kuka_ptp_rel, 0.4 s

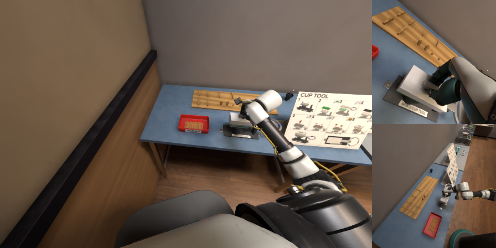R joints 4 49 112 27 -78 40, 457 -454 150, 3 -1 -100, 91 -40 3, 7, tips 13 35 124, 21 57 125, 2 57 125, -10 43 56, -22 42 51. Torso joints 445. Base. Head -15 50. Camera 63 -23 663, 62 -17 -77, -26 -97 0

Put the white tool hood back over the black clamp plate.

PTP_REL {A1 0.15, A2 -0.90, A3 -0.81, A4 -0.60, A5 0.41, A6 -0.71}
GRIP(0.0)
